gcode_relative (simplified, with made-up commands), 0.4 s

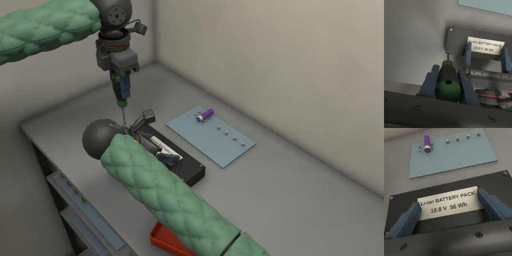R 826 -86 56, 61 -44 -65, -59 -81 0, 100. L 874 21 197, 0 0 -100, -66 -76 -1, 32. Base. Camera 208 -237 698, 74 8 -67, 14 -99 4

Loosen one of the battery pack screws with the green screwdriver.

T1 G91 G1 X-0.3 Y0.3 Z0.3
T2 G91 G1 X-1.6 Y-0.8 Z-0.7 A0.0 B0.1 C-48.9 S0.2
